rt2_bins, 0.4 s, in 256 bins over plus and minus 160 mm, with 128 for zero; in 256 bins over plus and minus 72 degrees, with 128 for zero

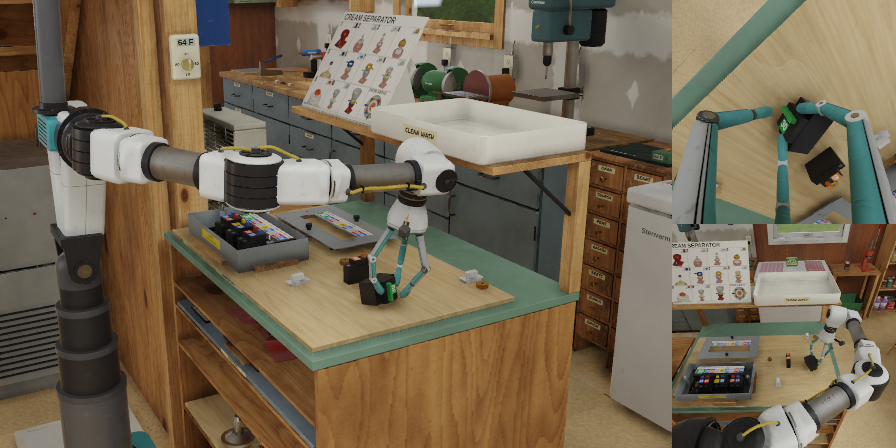R 558 -476 924, -7 20 -98, -35 91 21, 43, tips 0 -25 198, 26 12 200, -28 13 199. Base. Camera -300 -1802 1558, 46 84 -30, 88 -48 -1

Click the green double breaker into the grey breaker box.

0 122 143 137 108 122 129 214 128 128 128 128 128 128 128 128 128 128 128 128
